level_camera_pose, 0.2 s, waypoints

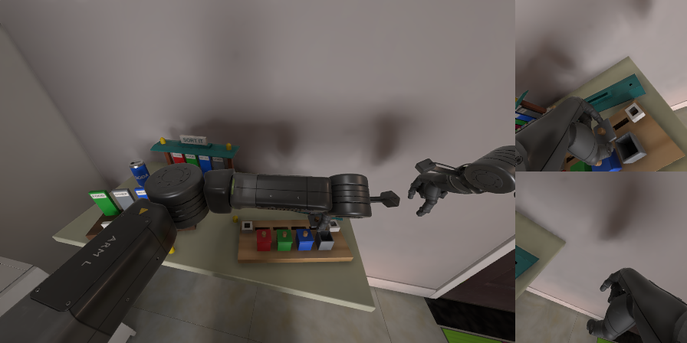R 475 380 366, 0 100 0, 33 0 94, 37, tips 15 11 124, 15 83 126, 6 43 74, -10 40 66, -21 39 59. L 171 408 328, 0 100 1, 1 1 -100, 23, tips 15 -20 124, 15 -72 125, 6 -44 63, -10 -41 57, -22 -42 51. Base. Camera 500, 0 58 81, 100 0 0
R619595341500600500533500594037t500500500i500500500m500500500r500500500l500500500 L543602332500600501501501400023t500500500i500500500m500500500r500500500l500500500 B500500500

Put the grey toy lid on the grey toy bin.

R619595341501600500533500594037l499500500 L548605324500600500501500400008t501487498i501512497r499498499l501501500
